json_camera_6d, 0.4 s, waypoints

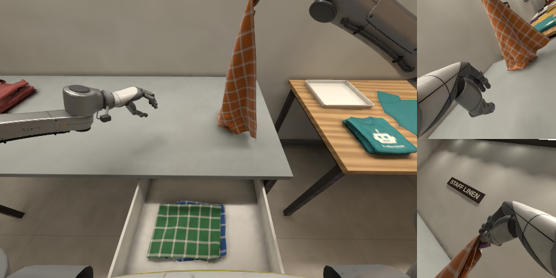R 131 -413 430, -40 -1 92, -38 -91 -17, 0, tips 17 41 136, 27 55 136, 6 54 137, -11 51 131. L -251 -123 662, 31 35 88, -63 77 -9, 37, tips 14 -24 134, 25 -77 135, 6 -77 135, -11 -78 131. Base. Head 0 49. Camera 1362, 0 -66 -75
{"right": {"position": [0.131, -0.413, 0.430], "rotation": [-0.834, 0.415, -0.363, -0.378, -0.910, -0.171], "gripper": 0.000, "thumb": [0.017, 0.041, 0.136], "index": [0.027, 0.055, 0.136], "middle": [0.006, 0.054, 0.137], "ring": [-0.011, 0.051, 0.131]}, "left": {"position": [-0.251, -0.123, 0.662], "rotation": [0.712, 0.532, -0.459, -0.632, 0.770, -0.086], "gripper": 0.037, "thumb": [0.014, -0.024, 0.134], "index": [0.025, -0.077, 0.135], "middle": [0.006, -0.077, 0.135], "ring": [-0.011, -0.078, 0.131]}, "base": [0.000, 0.000, 0.000], "head": [-0.001, 0.849]}

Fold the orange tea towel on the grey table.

{"right": {"position": [0.101, -0.426, 0.381], "rotation": [-0.826, 0.427, -0.367, -0.371, -0.903, -0.216], "gripper": 0.000, "thumb": [0.020, 0.064, 0.127], "index": [0.023, 0.043, 0.131], "middle": [0.006, 0.046, 0.133], "ring": [-0.011, 0.052, 0.131]}, "left": {"position": [-0.257, -0.102, 0.641], "rotation": [0.696, 0.538, -0.475, -0.639, 0.766, -0.067], "gripper": 0.037, "thumb": [0.014, -0.025, 0.134], "index": [0.025, -0.078, 0.136], "middle": [0.006, -0.077, 0.135], "ring": [-0.011, -0.077, 0.131]}, "base": [0.000, 0.000, 0.000], "head": [0.000, 0.849]}
